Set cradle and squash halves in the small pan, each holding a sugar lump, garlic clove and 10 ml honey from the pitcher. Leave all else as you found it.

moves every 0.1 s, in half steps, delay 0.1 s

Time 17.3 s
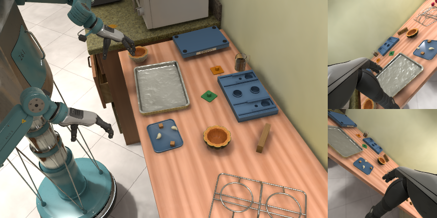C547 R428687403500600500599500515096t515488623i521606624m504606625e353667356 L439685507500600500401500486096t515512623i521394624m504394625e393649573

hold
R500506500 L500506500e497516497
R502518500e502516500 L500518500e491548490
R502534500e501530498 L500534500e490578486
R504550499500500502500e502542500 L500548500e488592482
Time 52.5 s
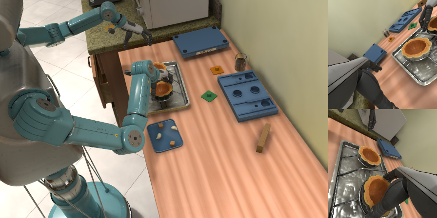C547 R479728496500600500558500581096t515488623i521605625m504598626e454700407 L450717567500600500402500481096t515517620i521393624m504389623e358684551

Rm500501500
Rt501500500i500502499m500502500
Rt500500499i500502499m500503500
Rt500499499i500504498m500503500
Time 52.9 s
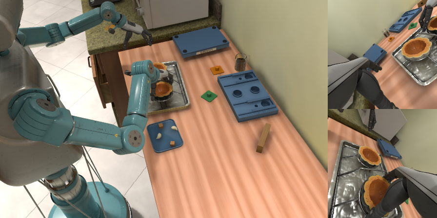C547 R479728496500600500558500581096t516485622i521606624m504600626e454700407 L450717567500600500402500481096t515517620i521393624m504389623e358684551

Rt499495497i500509495m500510497
Rt502495497i500510494m500510497
Rt500497498i500507496
Rt502501501i500500499
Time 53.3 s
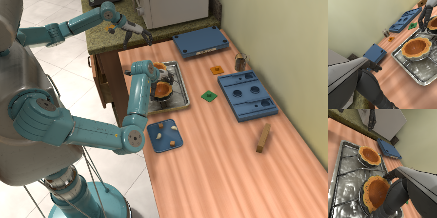C547 R479728496500600500558500581096t516481619i521612621m504609624e454700407 L450717567500600500402500481096t515517620i521393624m504389623e358684551

Rm501501499
Rt500502501
hold
Rt498501500
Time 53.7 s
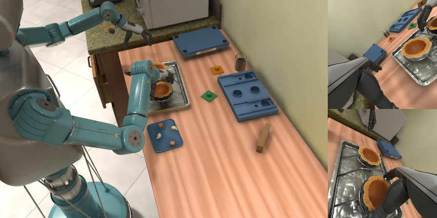C547 R479728496500600500558500581096t516483620i521611621m504611623e454700407 L450717567500600500402500481096t515517620i521393624m504389623e358684551

Rt499500500
R500498500
R500490500
R500476500
R500462500
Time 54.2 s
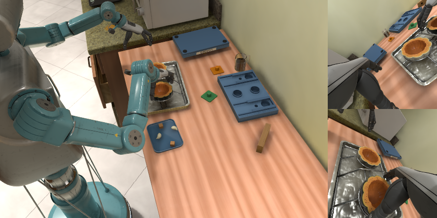C547 R479726496500600500558500581096t516483621i521611621m504611623e454699408 L450717567500600500402500481096t515517620i521393623m504389623e358684551

R500454500500500502500
R500458500
R502468500
R500484500
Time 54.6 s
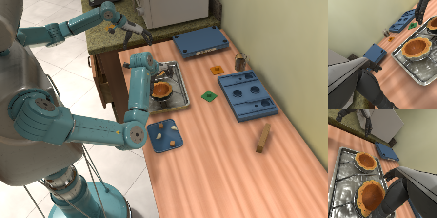C547 R479717496500600500558500581096t516483621i521611621m504611623e456697409 L450717567500600500402500481096t515517620i521392623m504389623e358684551

R500494500
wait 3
Rm500499500
Rt499501500i498499501m499485501
Rt499503502i496497502m500453489
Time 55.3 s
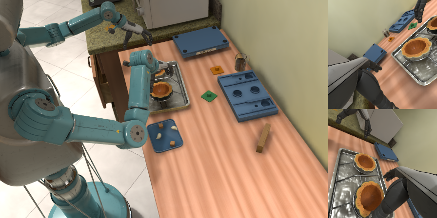C547 R479717496500600500558500581096t516483621i521611621m504610623e457696410 L450717567500600500402500481096t515517620i521392623m504389623e358684551

Rt500504502i495495502m501440467
Rt500504502i496495502m502452454
Rm502478464
hold
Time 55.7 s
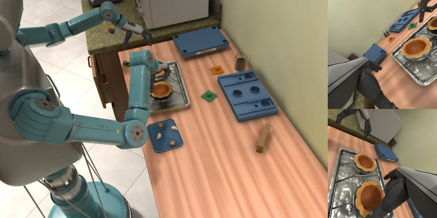C547 R479717496500600500558500581075t515487623i516606623m505546586e457696410 L450717567500600500402500481096t515517620i521392623m504389623e358684551

Rm500499494
hold
R502500492500502500500t500511502i500495502
R504500480500508500500t500516502i500490502
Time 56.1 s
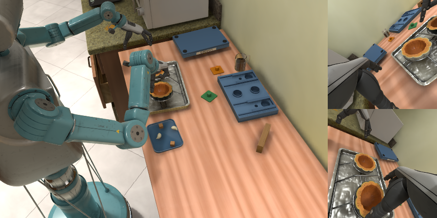C547 R479717496500600500558500581072t515488623i515605624m506544575e457696409 L450717567500600500402500481096t515517620i521392623m504389623e358684551

R507500458500516500500t500515501i500489501
R509500437500524500500t500510500i500488500
R512500421500530500500t500509500i500490500 Li501497498
R514502411500534500500t500512500i500488500
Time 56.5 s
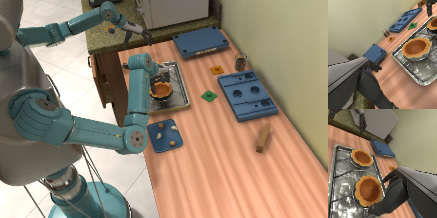C547 R481716486500600500569500573047t515505625i515591625m506544575e456700401 L450717567500600500402500481096t515517620i521392623m504389623e358684551

R515502407500534500500t500512500i500488500
R516500405498534500500t500510500i500489500
R516500405498536500500t500508500i500488500
R516500405500536500500t500499500i500497500e493506437
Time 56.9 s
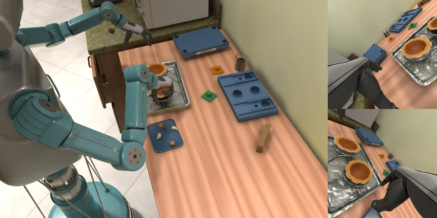C547 R484717467500600500584500554027t515518625i515577626m506544575e454703388 L450717567500600500402500481096t515517620i521393624m504389623e358684551

R515502407500536500500t501508498i501489498m500500498e493502437
R515502407498536500500t500503500i500496500m501500500
R515504407498536500500t500504500
R515512409498534500500t500505499i500495499m500499500
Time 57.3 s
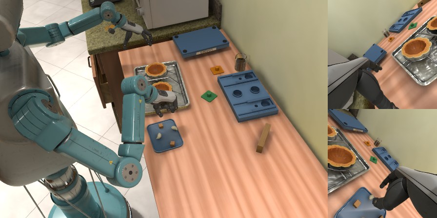C547 R487717447500600501595499530018t516523624i516568625m506544574e452704374 L450717567500600500402500481096t515517620i521393624m504389623e358684551

R513528419500530502500t501516496i502484496m500500497
R509550438500524502500t499500500i499501500m499500500
R506556462498514500500m500500501
R504550482498506500500t499492502m500500502
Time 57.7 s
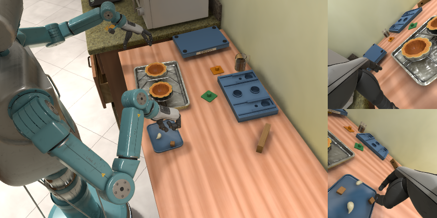C547 R489724432500600501599500510008t516530623i516562624m506543573e446705364 L450717567500600500402500481096t515517620i521393624m504389623e358684551

R501534494
R500516500
Ri500501500
hold
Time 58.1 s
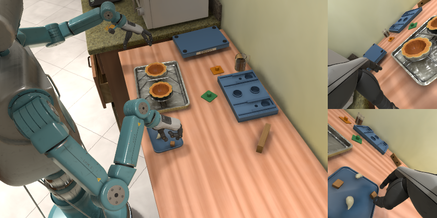C547 R490730430500600500600500509016t515525624i515568625m506543574e444706362 L450717567500600500402500481096t515517620i521393624m504389623e358684551

hold
R500516500500504498500t500501500i500499500
R502530498500506498500
R500536498500506500500
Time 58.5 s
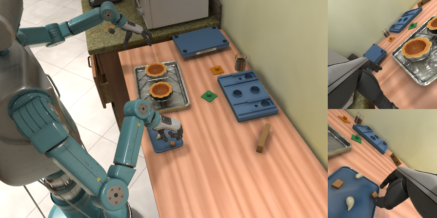C547 R490733430501600500600499507016t515525624i515568625m506543574e442707362 L450717567500600500402500481096t515517620i521393624m504389623e358684551

R500532500
R500520502
hold
hold
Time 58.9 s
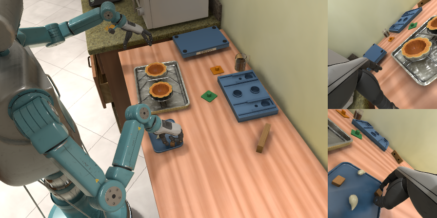C547 R490737430500600500600500506015t515525624i515568625m506543574e441708362 L450717567500600500402500481096t515517620i521393624m504389623e358684551

hold
Rt500505500i500495500
hold
Rt500505500i500495500
Rt500504500i500495500
Rt500504500i500495500
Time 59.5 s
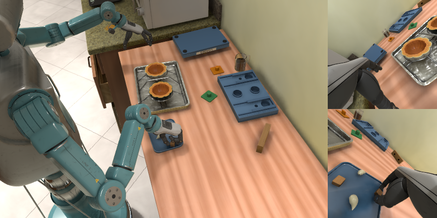C547 R490737430500600500600500506008t515530624i515563625m506543574e441708362 L450717567500600500402500481096t515517620i521393624m504389623e358684551

Rt500504500i500495500
Rt500502499i500497499
Rt501506498i501494498m500500498
Rt501510496i502490496m500500497
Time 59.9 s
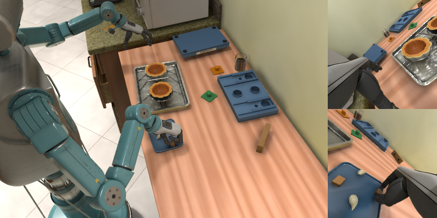C547 R490737430501600500600499506006t515531625i515561626m506543574e441708362 L450717567500600500402500481096t515517620i521393624m504389623e358684551

Rm500500497
Rt501511497m500500497
Rm500500497
Rm500500497
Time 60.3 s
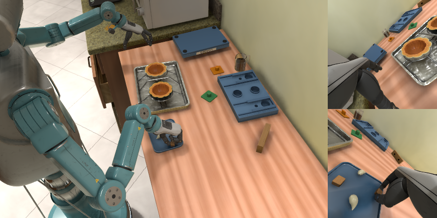C547 R490737430500600500600500506004t515533624i516560625m506544570e441708362 L450717567500600500402500481096t515517620i521393624m504389623e358684551

Ri501491497m500500497
hold
R500498500m500500497
R500484500
R500466500m500500497
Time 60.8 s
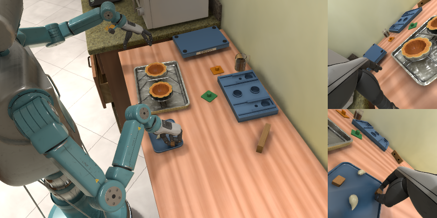C547 R490737430500600500600500506004t515533624i516560625m507544566e441708362 L450717567500600500402500481096t515517620i521393624m504389623e358684551

R500446500e525488507
R501432504e531486517
R498428520t502510497m500501498e535488538
R493432542
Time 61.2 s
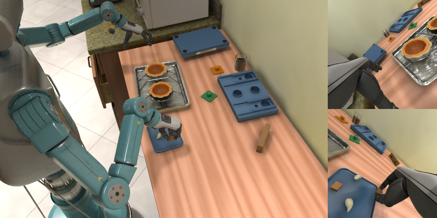C547 R490725431501600500600499505004t515533624i516560625m507544564e447705366 L450717567500600500402500481096t515517620i521393624m504389623e358684551

R488454569500498500500
R485476591500496500500
R483494603500494502500
R482500607
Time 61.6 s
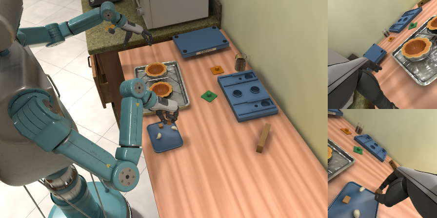C547 R487717446501600500600499507004t515533624i516560625m507545563e452705385 L450717567500600500402500481096t515517620i521393623m504389623e358684551

R482502607500496500500
R482502607500496498500
R482504607502494500500e497484585
R482504607502494500500e495478583
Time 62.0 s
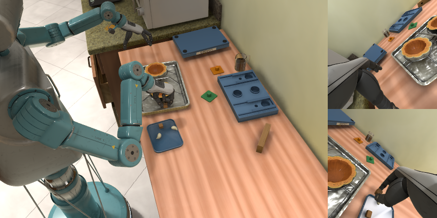C547 R483717469500600500599500510004t515533624i516560625m507545563e451703405 L450717567500600500402500481096t515517620i521392623m504389623e358684551

R483502601
R483502592502496498500 Li500497498
R487502571 Li500497498
R492502547500498500500 Li500497498
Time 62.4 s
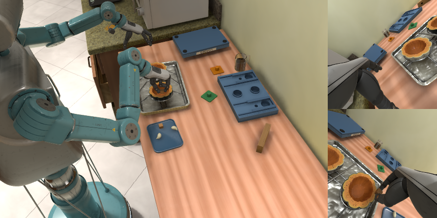C547 R480718489500600500599500513004t515533624i516560625m507545563e449698420 L450717567500600500402500481096t515517620i521393624m504389623e358684551

R495500524 Li500496498
hold
hold
hold
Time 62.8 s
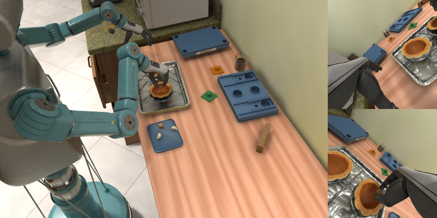C547 R479718493500600500599500514004t515533624i516560625m507545563e448697422 L450717567500600500402500481096t515517620i521393624m504389623e358684551

hold
R500518498
R500534498502498500500
R500546500
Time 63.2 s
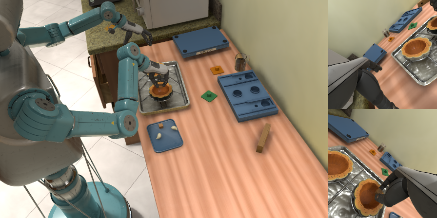C547 R479720493500600500599500514004t515533624i516560625m507545563e447699421 L450717567500600500402500481096t515517620i521393624m504389623e358684551

R500548500
R500542500
R500530500
R500516500
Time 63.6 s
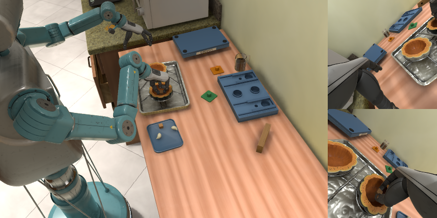C547 R479729493500600501599500515004t515533624i516560625m507545563e445702419 L450717567500600500402500481096t515517620i521393624m504389623e358684551

hold
hold
Rt502507498i501493498
Rt500503499i500498499
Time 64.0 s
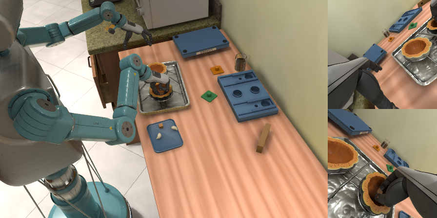C547 R479730493500600501599500515004t515533624i516560625m507545563e445702419 L450717567500600500402500481096t515517620i521393624m504389623e358684551

Rt500499500i500501500
Rt500499500i500501500
Rt500498500i500501500
Rt500498500i500502500
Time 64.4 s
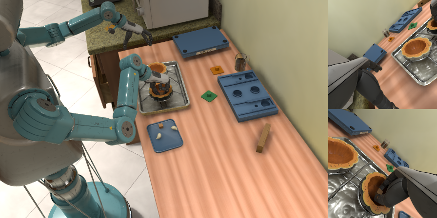C547 R479730493500600501599500515007t515531624i516562625m507545563e445702419 L450717567500600500402500481096t515517620i521393624m504389623e358684551

hold
hold
Rt500499500i500501500m500499505
Rm500499504
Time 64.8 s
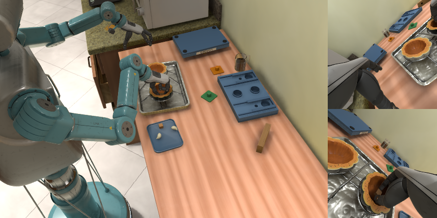C547 R479730493500600501599500515009t515530624i516563625m507545563e445702419 L450717567500600500402500481096t515517620i521393624m504389623e358684551

Ri499501500
Ri499502500m500500502
Rt500498500m500500502
hold
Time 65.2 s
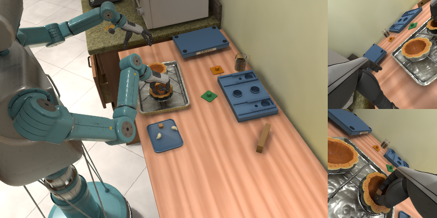C547 R479730493500600501599500515009t515530624i515564625m507544567e445702419 L450717567500600500402500481096t515517620i521393624m504389623e358684551

Rt500498501m500500502e519488496
Rm500500502e543472489
Rt500498501e558458487
Re557450489
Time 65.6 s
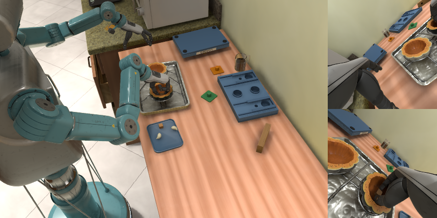C547 R479730493500600501599500515010t515529625i515565625m507544569e452697417 L450717567500600500402500481096t515517620i521393624m504389623e358684551

R500500500i500501501e555444493
Re550440496
Re545438499
Re540434502
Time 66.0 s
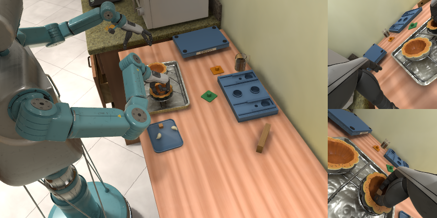C547 R479730493500600501599500515011t515528625i515566626m507544570e463685416 L450717567500600500402500481096t515517620i521393624m504389623e358684551

Ri500499500e535432507
Rt500500499e531428510 Li500496498
Ri500499499e525426515
Re519426518
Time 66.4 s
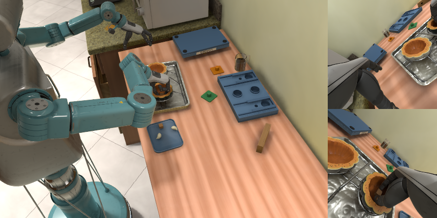C547 R479730493500600501599500515011t515529624i515565626m507544570e469670418 L450717567500600500402500481096t515517620i521393624m504389623e358684551

Re512426521
Re503424527
R500494500e499430524
R500478498t500500501e502448511
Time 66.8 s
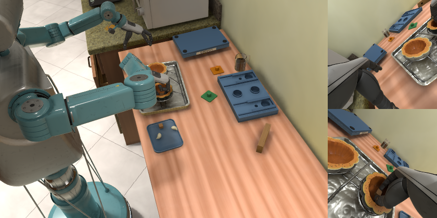C547 R479730493500600501599500515010t515529624i515564625m507544570e470655423 L450717567500600500402500481096t515517620i521393624m504389623e358684551

R501462496m500500502e504464501
R502440492498504500500
R499434477500508500500m499500502
R496456442500520500500m499500502
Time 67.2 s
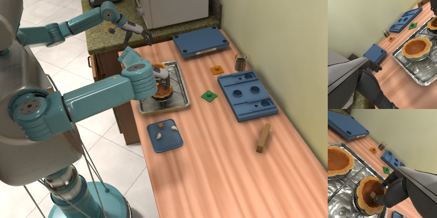C547 R479719491500600501599500512010t515529625i515565625m507544572e472647421 L450717567500600500402500481096t515517620i521393624m504389623e358684551

R496480409500532500500t500499500
R494494392498538500500m500500502e522490445
R492498390498538502500e520492441
R494502391498538502500e519498437
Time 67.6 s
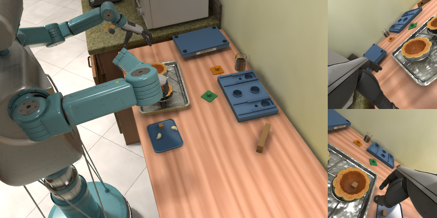C547 R478716471500600501599500488011t515528625i515565625m506543574e477645409 L450717567500600500402500481096t515517620i521393624m504389623e358684551

R494504389498538500500e515504436 Le499494504
R494508391498538500500e511510437
R494520399498536500500e507510444
R497542418498530502500e504516462
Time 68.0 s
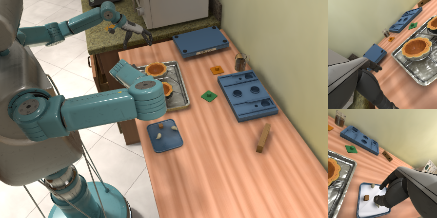C547 R477718449501600501593500462011t515528625i515565625m506543574e479646396 L450717567500600500402500481096t515517620i521393624m504389623e357683551

R498558442498520502500e503524476
R498556469500510500500
R498542489500504500500
R500522498
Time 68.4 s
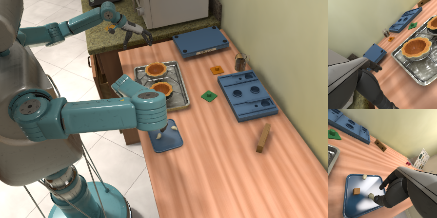C547 R476729441500600500588500453011t515528625i515565625m506543574e480651392 L450717567500600500402500481096t515517620i521393624m504389623e357684551

R500508500
hold
hold
R500508502500504500500t500499500i500502501 L500500500
R500516502500508500500t500498500i500503501
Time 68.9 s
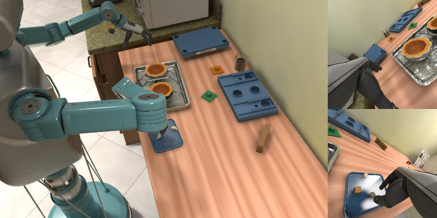C547 R476730440500600500588500453011t515528625i515565625m506543574e479652393 L450717567500600500402500481096t515517620i521393624m504389623e357684551

R499524504500510500500i500503500
R500528502500512500500
R500528502
R500522500
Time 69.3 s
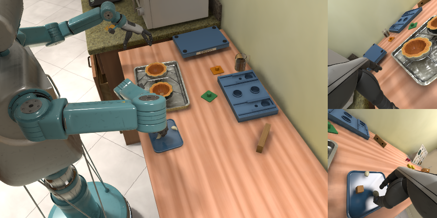C547 R476735441500600500585500447015t515526625i515568625m506544574e479656395 L450717567500600500402500481096t515517620i521393624m504389623e357684551

R500512500
hold
hold
Rt500505500i499498500
Rt500507500i500496500
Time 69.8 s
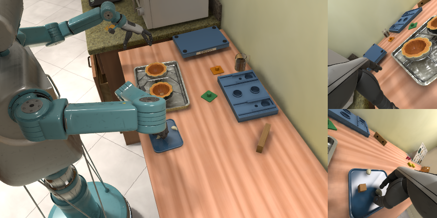C547 R476737441500600500584500447014t515527625i515568625m506544574e479657395 L450717567500600500402500481096t515517620i521393624m504389623e357684551

Ri500496500
Rt500506500i500495500
Rt500505500i500495500
Rt500506500i500495500
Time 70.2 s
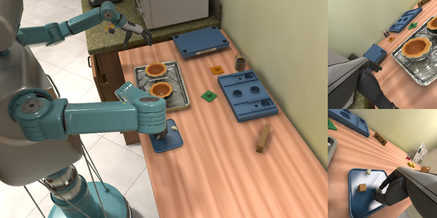C547 R476737441500600500584500447005t515534625i515563626m506544574e479657395 L450717567500600500402500481096t515517620i521393624m504389623e357684551

Rt500503499i500497499
Rt501507497i501494498m500500498
Rt501511496i502490497m500500497
Ri502490497m500500497
Ri502489497m500500497
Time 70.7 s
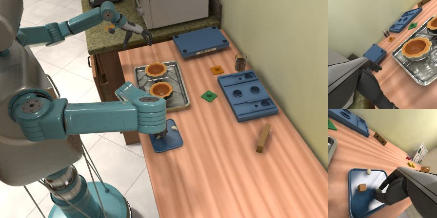C547 R476737441500600500584500446002t515535624i516562625m506544572e479657395 L450717567500600500402500481096t515517620i521393624m504389623e357684551

Rm500500497
Rm500500497
Rt501511497i501490497m500500497
hold
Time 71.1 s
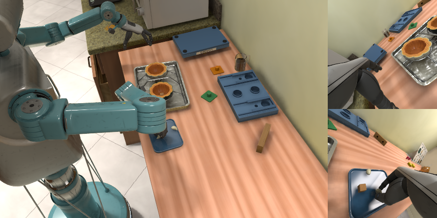C547 R476737441500600500584500446002t515535624i516561625m506544568e479657395 L450717567500600500402500481096t515517620i521393624m504389623e357684551

Rm500500497
R500490500
R500474500m500500497e502480498
R500450502e503468496
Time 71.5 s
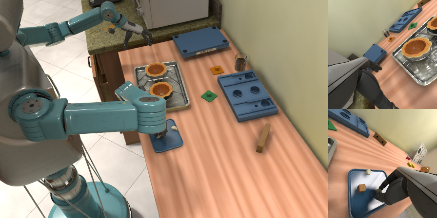C547 R476735441500600500584500446002t515536625i516561625m506544565e479655395 L450717567500600500402500481096t515517620i521393624m504389623e357684551

R499432504e504458493
R500424518500494500500m500501498
R502428541500484500500
R502446570500474500500
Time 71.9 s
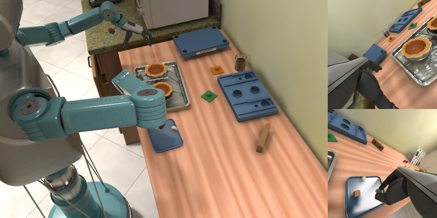C547 R476720445500600500587500451003t515536625i516561625m506545563e479647395 L450717567500600500402500481096t515517620i521393623m504389623e357683551

R503472593500468500500
R504494607500464500500e485490572
R506502611500460500500
R506504611500460498500
